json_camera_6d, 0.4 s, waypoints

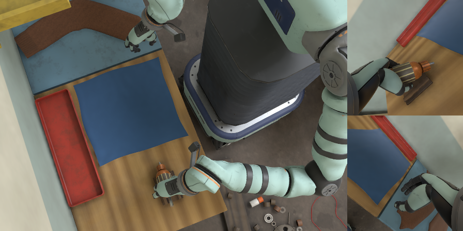R -82 -195 1169, 11 17 98, -94 35 5, 28, tips 13 19 104, 17 60 106, 3 59 105. L -16 195 1132, 0 21 98, 93 -35 7, 12, tips 13 -29 103, 17 -54 104, 4 -54 104. Base. Camera 1174, 0 -21 -98
{"right": {"position": [-0.082, -0.195, 1.169], "rotation": [0.331, 0.924, -0.194, -0.937, 0.345, 0.047], "gripper": 0.028, "thumb": [0.013, 0.019, 0.104], "index": [0.017, 0.060, 0.106], "middle": [0.003, 0.059, 0.105]}, "left": {"position": [-0.016, 0.195, 1.132], "rotation": [-0.359, -0.912, 0.197, 0.933, -0.352, 0.073], "gripper": 0.012, "thumb": [0.013, -0.029, 0.103], "index": [0.017, -0.054, 0.104], "middle": [0.004, -0.054, 0.104]}, "base": [0.000, 0.000, 0.000]}

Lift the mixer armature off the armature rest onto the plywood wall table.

{"right": {"position": [-0.082, -0.195, 1.168], "rotation": [0.331, 0.924, -0.194, -0.937, 0.345, 0.047], "gripper": 0.028, "thumb": [0.013, 0.019, 0.104], "index": [0.017, 0.060, 0.106], "middle": [0.004, 0.060, 0.105]}, "left": {"position": [-0.031, 0.155, 1.094], "rotation": [-0.359, -0.912, 0.196, 0.933, -0.352, 0.074], "gripper": 0.018, "thumb": [0.013, -0.025, 0.104], "index": [0.018, -0.056, 0.104], "middle": [0.004, -0.055, 0.105]}, "base": [0.000, 0.000, 0.000]}
